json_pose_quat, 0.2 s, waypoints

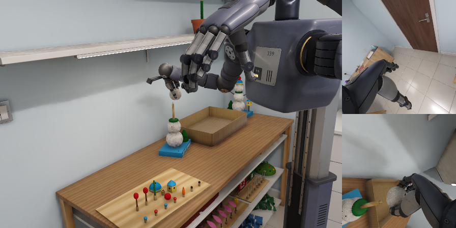R 188 -728 1111, -41 -15 -90, -18 -95 24, 58, tips 15 8 125, 21 80 125, 4 82 125, -13 76 121, -28 88 110. L 471 350 1398, 0 0 -100, -100 0 0, 96, tips 15 12 123, 21 -106 124, 4 -106 125, -13 -107 122, -28 -104 102. Camera 694 764 1489, -29 -91 -30, -95 32 -5
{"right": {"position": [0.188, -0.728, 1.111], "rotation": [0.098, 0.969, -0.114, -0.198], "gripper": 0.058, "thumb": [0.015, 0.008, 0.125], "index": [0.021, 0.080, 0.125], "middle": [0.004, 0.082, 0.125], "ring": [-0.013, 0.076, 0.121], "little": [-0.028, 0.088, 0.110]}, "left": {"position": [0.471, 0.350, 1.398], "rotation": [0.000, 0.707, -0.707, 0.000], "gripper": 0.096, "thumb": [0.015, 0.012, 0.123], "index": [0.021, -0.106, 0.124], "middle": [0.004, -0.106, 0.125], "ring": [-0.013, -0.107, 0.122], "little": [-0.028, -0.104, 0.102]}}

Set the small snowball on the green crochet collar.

{"right": {"position": [0.188, -0.727, 1.112], "rotation": [0.099, 0.965, -0.116, -0.214], "gripper": 0.043, "thumb": [0.015, 0.029, 0.123], "index": [0.020, 0.068, 0.124], "middle": [0.004, 0.076, 0.124], "ring": [-0.013, 0.075, 0.121], "little": [-0.028, 0.089, 0.109]}, "left": {"position": [0.471, 0.351, 1.398]}}
